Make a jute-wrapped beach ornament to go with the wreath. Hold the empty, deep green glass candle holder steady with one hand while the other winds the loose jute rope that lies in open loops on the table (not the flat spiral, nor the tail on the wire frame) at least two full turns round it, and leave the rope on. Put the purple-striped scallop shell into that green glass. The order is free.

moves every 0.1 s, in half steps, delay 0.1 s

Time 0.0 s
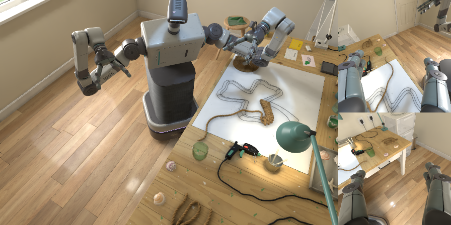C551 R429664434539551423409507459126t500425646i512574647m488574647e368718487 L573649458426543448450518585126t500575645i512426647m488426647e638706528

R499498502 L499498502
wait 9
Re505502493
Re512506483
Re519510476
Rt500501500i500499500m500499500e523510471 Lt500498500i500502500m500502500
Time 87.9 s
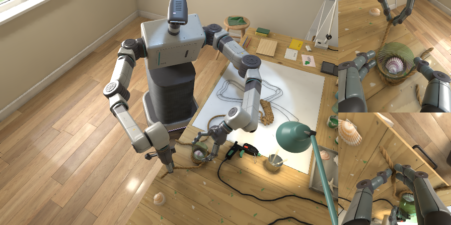C551 R493723352518598487478516596005t500485647i512507648m488509648e428683435 L528719371434568469458500591084t500551646i512451647m488450647e600683478

Lt500496500i500502500m500502500
Lt500493500i500505500m500505500
Lt500494500
Lt500497500i500505500m500505500
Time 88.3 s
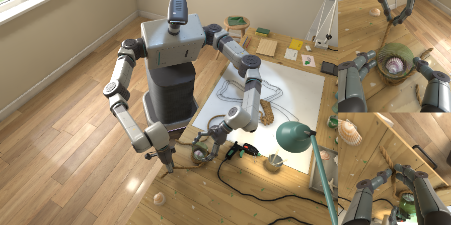C551 R493723352518598487478516596005t500485647i512507648m488509648e428683435 L528719370434568469457500590076t500547646i512453647m488453647e600683478

Li500505500m500505500
Lt500499500i500505500m500505500
Lt500498500i500505500m500505500
Lt500496500i500505500m500505500
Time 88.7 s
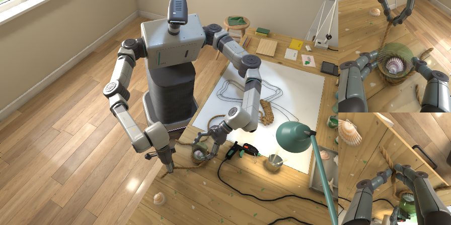C551 R493723352518598487478516596005t500485647i512507648m488509648e428683435 L528719370434568469457500590069t500545646i512460647m488459647e600683478

Lt500498500i500501500m500501500
Lt500492499i500505499m500505499
Lt500486499i500510499m500510499
Lt500483498i500512499m500512499
Lt500483498i500513499m500514499
Lt500483498
Li500513498m500514498
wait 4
L502496505
hold
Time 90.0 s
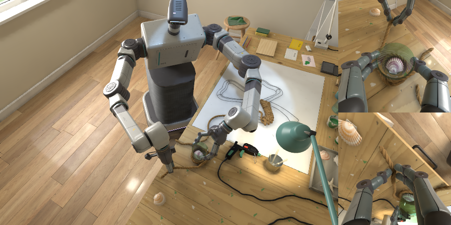C551 R493723352518598487478516596005t500485647i512507648m488509648e428683435 L528719370434568469457500590066t500543645i512461646m488460647e600683478

hold
hold
R494498519501508498500
R489496535503514497500
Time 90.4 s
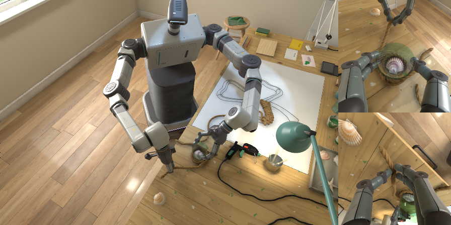C551 R493723352518598487479516596005t500485647i512507648m488509648e427684435 L528719371434568469457500590066t500543645i512461646m488460647e601683478

R483496549503522497500
R484494556506526496500
R486496562506530496500
R493496562506532496500
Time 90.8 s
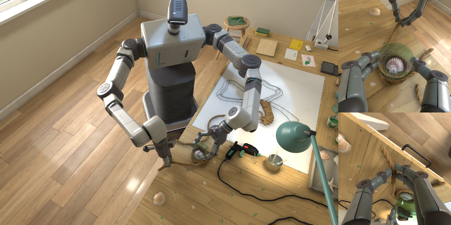C551 R490723362518597487495514599005t500485647i512507648m488509648e415688438 L528719371434568469457500590066t500543645i512461646m488460647e601683478

R499496554506534496500
R504498547509538495500
R509496545509540495500
R516496548508540497500
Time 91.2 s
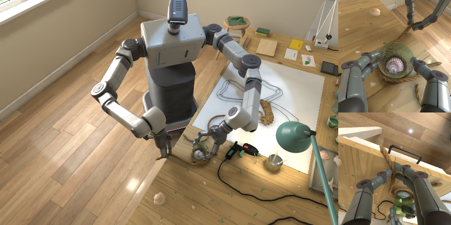C551 R490723372518597487521509597005t500485647i512507648m488509648e410690440 L528719371434568469457500590066t500543645i512461646m488460647e600683478

R519494547506540496500
R521494546504540495500
R525496543503540497500
R528496540503540497500
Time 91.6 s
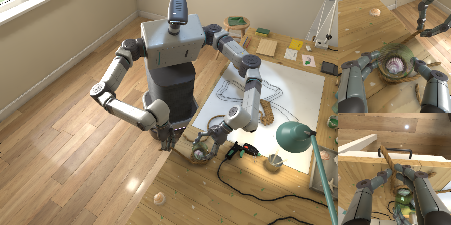C551 R494722381517597485547505588005t500485647i512507648m488509648e408691440 L528719371434568469457500590066t500543645i512461646m488460647e600683478

R530496537503540499500
R529496534503540499500
R530496531501540498500
R531498529498540495500
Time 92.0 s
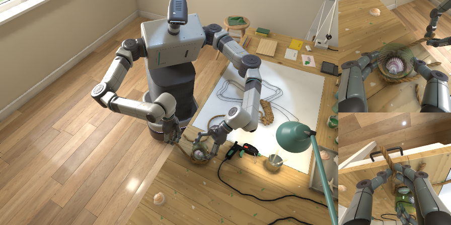C551 R499722388514598482570503571005t500485647i512507648m488509648e411691439 L528719371434568469457500590066t500543645i512461646m488460647e600683478

R534498528493540495500
R535498526493538495500
R537498525492536494500
R534498521493532495500
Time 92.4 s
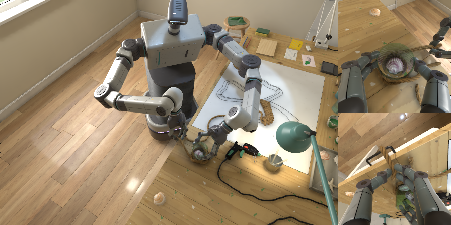C551 R506722393511596475587502549005t500485647i512507648m488509648e415692438 L528719371434568469457500590066t500543645i512461646m488460647e600683478

R527498518493526495500
R519496512495518496500
R508498506
R503498503500504500500
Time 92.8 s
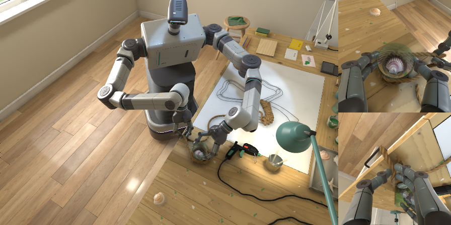C551 R511723396510595470594501534005t500486647i512507648m488509648e418692437 L528719371434568469457500590066t500543645i512461646m488460647e600683478

hold
hold
hold
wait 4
R508496501504506502500
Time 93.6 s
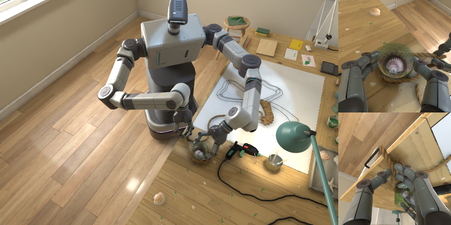C551 R511723396509595470594501533005t500486647i512507648m488509648e419692437 L528719371434568469457500590066t500543645i512461646m488460647e600683478

R516492503507512505500
R529490504509520508500
R535490504511526509500
R538494503508528508500
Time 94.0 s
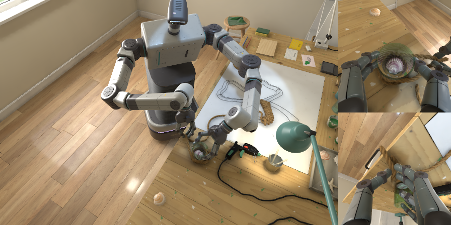C551 R515722396503597474597504523005t500486647i512507648m488509648e429690435 L528719371434568469457500590066t500543645i512461646m488460647e600683478

R537498501501526507500
R538500499495524507500
R536504498492524508500
R532508496493522506500
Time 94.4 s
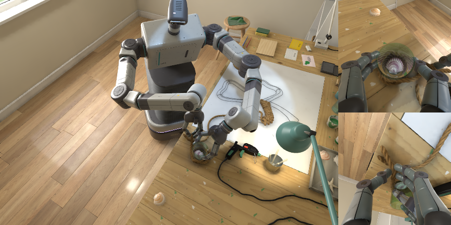C551 R523722396493597476600508505005t500486647i512507648m488509648e440688435 L528719371434568469457500590066t500543645i512461646m488460647e600683478

R528510495491518505500
R522510494492514503500
R519510497493512501500
R517510496494510499500
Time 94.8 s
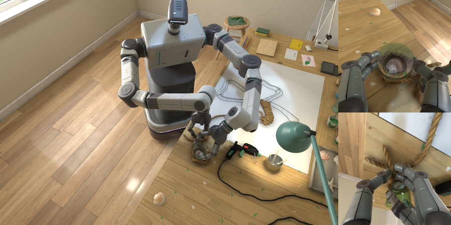C551 R528725394487595472599512492005t500486647i512507648m488509648e448688435 L529719371434568469457500590066t500543645i512461646m488460647e600683478

R512510497494508499500
R507504499
R502500501
hold
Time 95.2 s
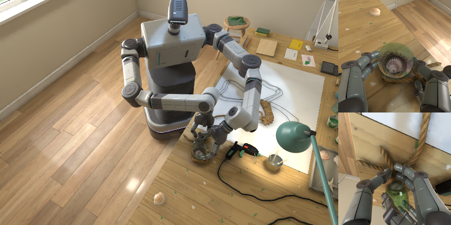C551 R531727393485594470599511487005t500486647i512507648m488509648e450688436 L529719371434568469457500590066t500543645i512461646m488460647e601683478

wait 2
Rt500505498i500498498m500498498
Rt500499499i500505499m500504499
Rt500496499i500510499m500508499
Rt500495499i500510499m500508499
hold
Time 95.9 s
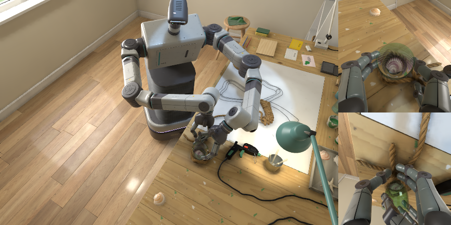C551 R531727393485594470599511487015t500483646i512515647m488515647e449688436 L529719371434568469457500590066t500543645i512461646m488460647e601683478

Rm500503500
Ri500501500
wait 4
R498494504
R497484507502496501500
R495472511506490502500
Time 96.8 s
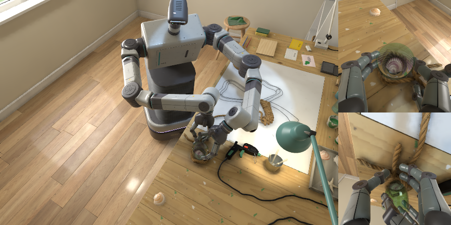C551 R530727393485594470599511487020t500481645i512518646m488518646e449688436 L529719371434568469457500590066t500543645i512461646m488460647e600683478

R490462513508484501500
R486462513510480502500
R483472510511476500500
R482482505513472499500
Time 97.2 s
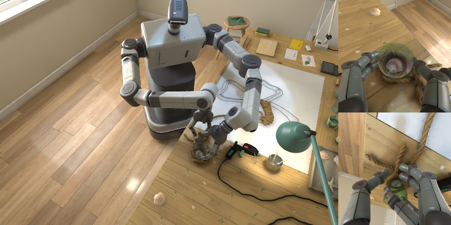C551 R529720396487596474599513500020t500481645i512518646m488518646e447685435 L529719371434568469457500590066t500543645i512461646m488460647e600683478

R480488502513470499500e477492499
R478490501513466499500e473484497
R473492502513466499500e468480497
R471496501516466498500e470484498
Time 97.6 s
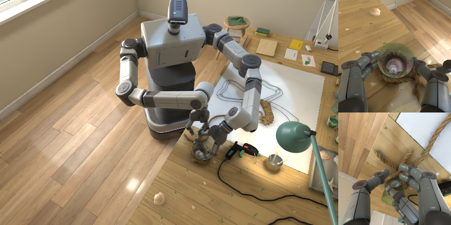C551 R525718396493598481597511524020t500481645i512518646m488518646e440682435 L529719371434568469457500590066t500543645i512461646m488460647e600683478

R471494501514466497500e474492500
R471496501514466497500
R474500504513466499500
R475504502515466500500
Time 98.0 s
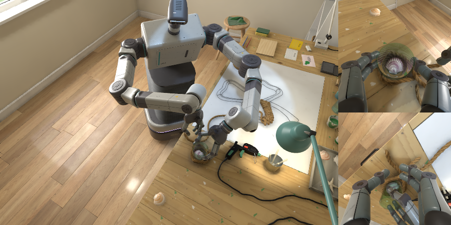C551 R519718396498599490588507547020t500481645i512518646m488518646e434682435 L528719371434568469457500590066t500543645i512461646m488460647e600683478

R480504502513468499500
R481504503512472498500
R488504503509478499500
R492502503506484501500
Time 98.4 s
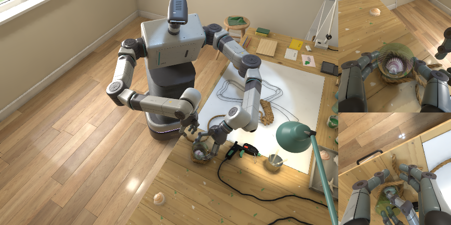C551 R515720396500600498576501565020t500481645i512518646m488518646e431683435 L528719371434568469457500590066t500543645i512461646m488460647e600683478

R497500503
hold
hold
hold
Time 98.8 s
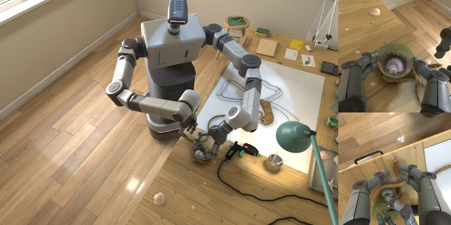C551 R514720397500600500573500569020t500481645i512518646m488518646e431683435 L528719371434568469457500590066t500543645i512461646m488460647e600683478

R502512501500498500500
R503528499500494500500
R503534499500494500500
R503528499
R502522501
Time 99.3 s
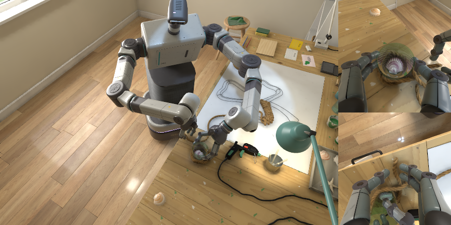C551 R515726396500600500571500571020t500481645i512518646m488518646e431686435 L528719371434568469457500590066t500543645i512461646m488460647e600683478

R501518503
R499510502
R499502502
hold
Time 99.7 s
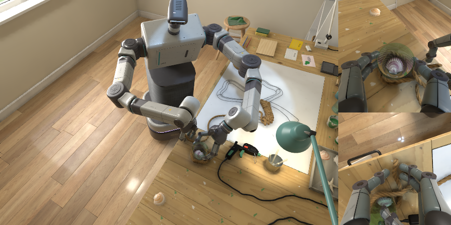C551 R515729396500600500571500571020t500481645i512518646m488518646e431687435 L528719371434568469457500590066t500543645i512461646m488460647e600683478

hold
Rt500504500i500496500m500495500
hold
Rt500504500i500496500m500495500
Rt500504500i500496500m500495500
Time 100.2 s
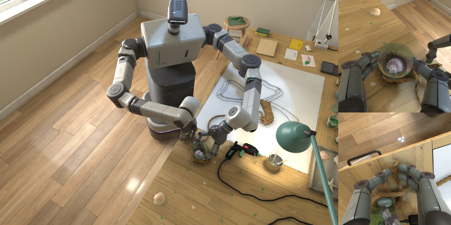C551 R515729396500600500571500571012t500484645i512515646m488514646e431687435 L528719371434568469457500590066t500543645i512461646m488460647e600683478

Rt500504500i500496500m500495500
Rt500504500i500495500m500495500
Rt500505500i500495500m500495500
Rt500505500i500495500m500494500
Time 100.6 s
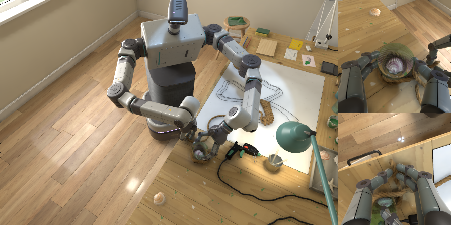C551 R515729396500600500571500571006t500487647i512511648m488509648e431687435 L528719371434568469457500590066t500543645i512461646m488460647e600683478

Rt500506499i500494499m500494499
Rt500502499i500493499m500493499
Ri500492499m500497499
Ri500492499
Ri500491498
Rt500507497i500495497m500495498
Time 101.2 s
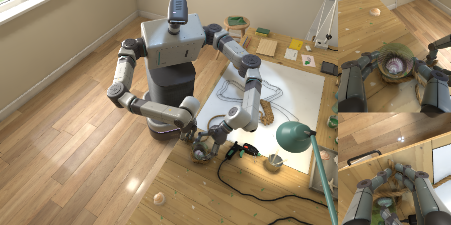C551 R515729396500600500571500571005t500485647i512508649m488507648e431687435 L528719371434568469457500590066t500543645i512461646m488460647e600683478

Rt500510496i500494496m500493497
hold
Rt500509497i500493497m500494498
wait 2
R494496498500492500500
R489494491500484500500
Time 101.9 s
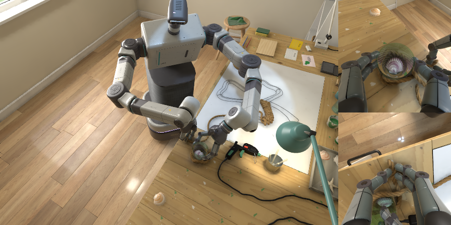C551 R515729396500600500569500572005t500486647i512509648m488507648e431687435 L528719371434568469457500590066t500543645i512461646m488460647e600683478

R482492481500476500500
R479490478500470500500
R478492475500464500500
R481492474499462497500
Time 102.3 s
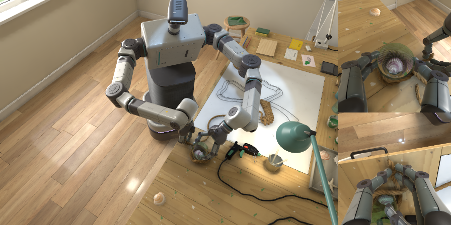C551 R511728391500600500553500585005t500486647i512509648m488507648e430686435 L528719371434568469457500590066t500543645i512461646m488460647e600683478

R486494477497460497500
R490494478495462496500
R492496477495462496500
R491496475495462496500
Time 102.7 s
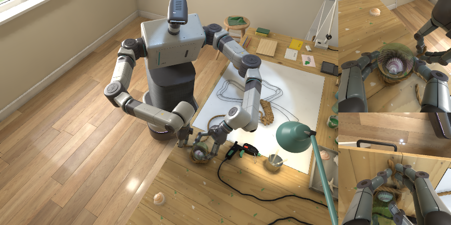C551 R509728386502600499528501596005t500486647i512509648m488507648e428685435 L528719371434568469457500590066t500543645i512461646m488460647e600683478

R494496473495462496500
R497496477496464494500
R499496478494462493500
R500498480495462491500
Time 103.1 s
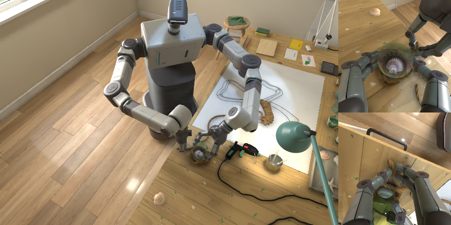C551 R508728380507600497502503600005t500486647i512509648m488507648e428685435 L528719371434568469457500590066t500543645i512461646m488460647e600683478

R502498481495462491500
R503498482495462491500
R503496482495462491500
R505496483495464491500
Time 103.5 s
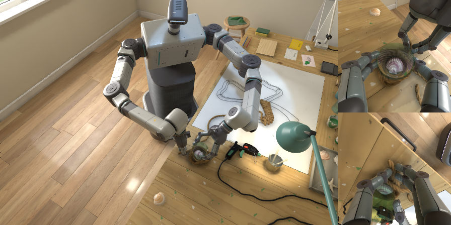C551 R509728376514599497475507597005t500486647i512509648m488507648e427686435 L528719371434568469457500590066t500543645i512461646m488460647e600683478

R507496483496462489500
R506498485496462489500
R504498485495466491500
R506496487495470491500
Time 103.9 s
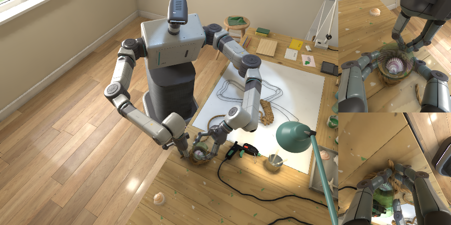C551 R510728372521598499452512587005t500486647i512508648m488507648e429687435 L528719371434568469457500590066t500543645i512461646m488460647e600683478

R507496490496476494500
R505496493498484495500
R503496499499492497500
hold
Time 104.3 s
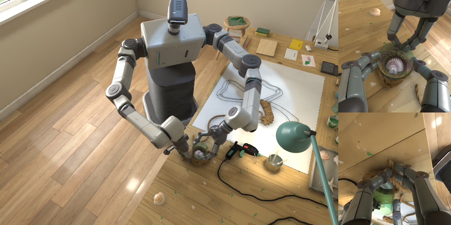C551 R511728370525597500442515580005t500486647i512509648m488507648e430687435 L528719371434568469457500590066t500543645i512461646m488460647e600683478

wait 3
Rt500505497i500497498m500498498
Rt500499499i500504499m500506499
Rt500496499i500509499m500510499
Rt500495499i500509499m500511499
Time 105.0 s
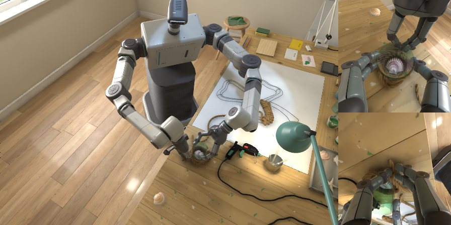C551 R511728370525597500441515580007t500485646i512510647m488510647e430687435 L528719371434568469457500590066t500543645i512461646m488460647e600683478

Rm500507500
Ri500503500
hold
hold
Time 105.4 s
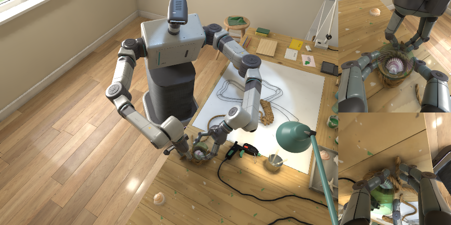C551 R511728370525597500441515580020t500481645i512518647m488518647e430687435 L528719371434568469457500590066t500543645i512461646m488460647e600683478

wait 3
R499494502
R496482505502506501500
R492470508504514502500
R488464512506522502500
R488466517506526502500
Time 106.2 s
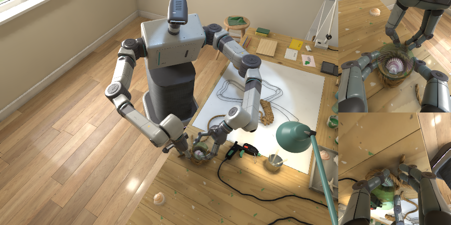C551 R510724371524597500449512585020t500481645i512518647m488518647e429685435 L528719371434568469457500590066t500543645i512461646m488460647e600683478

R489472519504532502500
R492480518504536502500
R494486519506540502500
R495488522505542504500
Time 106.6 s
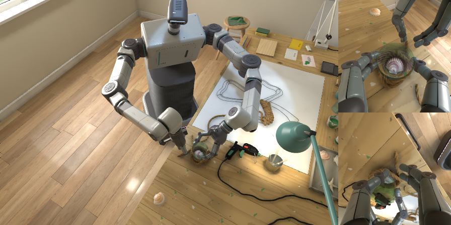C551 R508720374522597498471509595020t500481645i512518647m488518647e425684435 L528719371434568469457500590066t500543645i512461646m488460647e600683478

R496492524505540504500
R497492527505540504500
R497494527505540504500
R497492527505540504500
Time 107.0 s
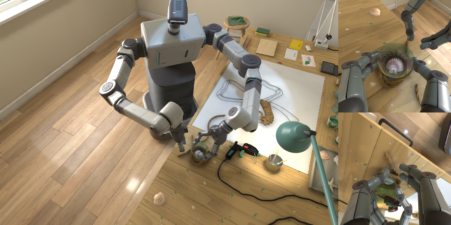C551 R507719379518598495499506600020t500481645i512518647m488518647e422684436 L528719371434568469457500590066t500543645i512461646m488460647e600683478

R497494527505540504500
R500494526503540503500
R502496525503540503500
R505496524505540504500
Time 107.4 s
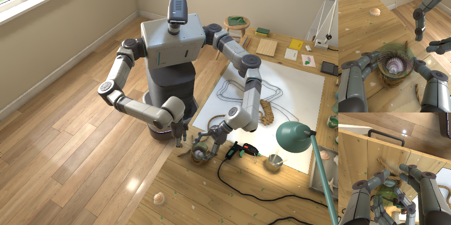C551 R507718383514599492527504596020t500481645i512518647m488518647e421684436 L528719371434568469457500590066t500543645i512461646m488460647e600683478

R507496525505540504500
R509496524505540504500
R514498523506540502500
R515498522507540503500
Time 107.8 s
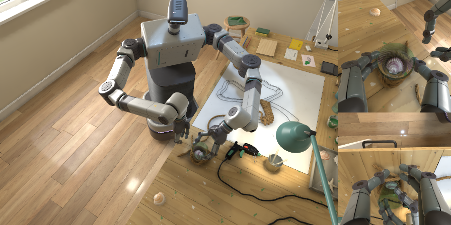C551 R509718388509599493553501585020t500481645i512518647m488518647e423683436 L528719371434568469457500590066t500543645i512461646m488460647e600683478

R517500522507540503500
R519500521505540504500
R522500520505538504500
R524500519505540504500
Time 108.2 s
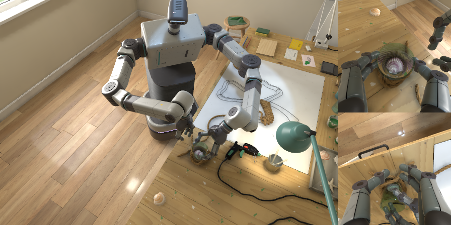C551 R512719392505600495575500567020t500481645i512518647m488518647e427683435 L528719371434568469457500590066t500543645i512461646m488460647e600683478

R524500519507540503500
R523500518507540503500
R521500518506536502500
R519502517503532503500
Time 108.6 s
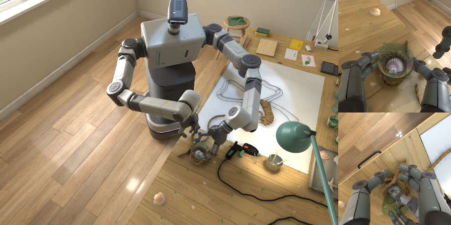C551 R517720395502600499590499543020t500481645i512518647m488518647e433683435 L528719371434568469457500590066t500543645i512461646m488460647e600683478

R515500515503526503500
R510498511504520502500
hold
hold
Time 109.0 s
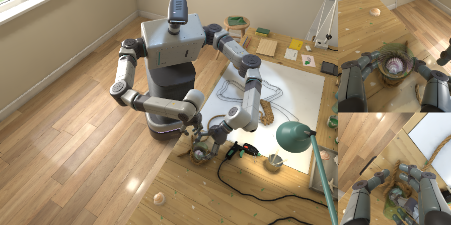C551 R520720397500600501595500530020t500481645i512518647m488518647e436684435 L528719371434568469457500590066t500543645i512461646m488460647e600683478

R499498502
hold
R499498502498502499500
R499502502497504497500
R500506500496508494500
R501514498492514492500
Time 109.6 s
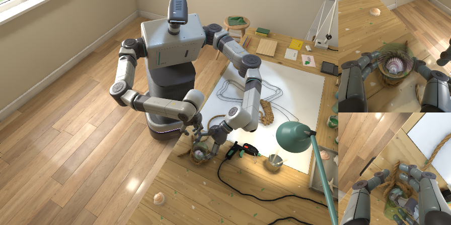C551 R520721397502600499596499528020t500481645i512518647m488518647e435685435 L529719371434568469457500590066t500543645i512461646m488460647e600683478

R501518498491518490500
R501516498491516490500
R500514500493514491500
R502514501
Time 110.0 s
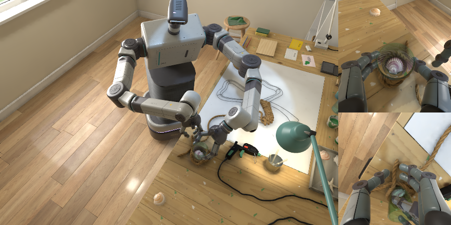C551 R520725396508600494598494518020t500481645i512518647m488518647e430688435 L528719371434568469457500590066t500543645i512461646m488460647e600683478

R501516498498504499500
R503516499
R502514501
R501508503
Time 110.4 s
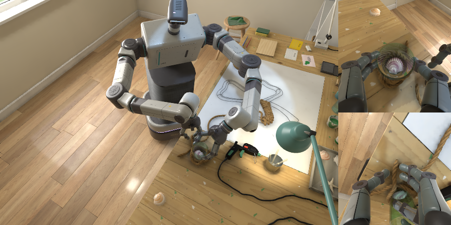C551 R520729395508599492599493515020t500481645i512518647m488518647e430689435 L528719371434568469457500590066t500543645i512461646m488460647e600683478

hold
R499496502
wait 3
Rt500504500i500495500m500495500
hold
